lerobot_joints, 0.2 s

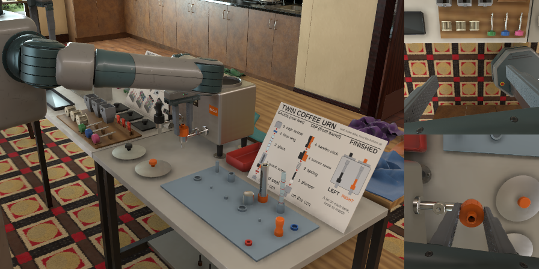R joints 80 31 -93 94 -100 83 -12, 625 -144 130, 0 -1 -100, -97 23 0, 42. L joints 125 80 -98 118 -71 110 -138, 420 473 431, 0 0 -100, 0 -100 0, 128. Torso joints 753. Base. Camera -402 -1267 790, 65 64 -41, 71 -71 1
{"right_j1.pos": 79.9, "right_j2.pos": 30.6, "right_j3.pos": -92.9, "right_j4.pos": 94.4, "right_j5.pos": -99.8, "right_j6.pos": 82.9, "right_j7.pos": -12.3, "right_grip.pos": 33, "left_j1.pos": 124.9, "left_j2.pos": 79.8, "left_j3.pos": -97.9, "left_j4.pos": 118.5, "left_j5.pos": -71.4, "left_j6.pos": 110.0, "left_j7.pos": -138.4, "left_grip.pos": 100, "t1.pos": 753.5, "forward.pos": 0.0, "left.pos": 0.0, "turn_left.pos": 0.0}

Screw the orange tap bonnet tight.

{"right_j1.pos": 78.8, "right_j2.pos": 30.8, "right_j3.pos": -91.2, "right_j4.pos": 94.1, "right_j5.pos": -100.0, "right_j6.pos": 83.7, "right_j7.pos": 24.1, "right_grip.pos": 25, "left_j1.pos": 124.9, "left_j2.pos": 79.8, "left_j3.pos": -97.9, "left_j4.pos": 118.4, "left_j5.pos": -71.4, "left_j6.pos": 110.0, "left_j7.pos": -138.4, "left_grip.pos": 100, "t1.pos": 753.2, "forward.pos": 0.0, "left.pos": 0.1, "turn_left.pos": 0.0}
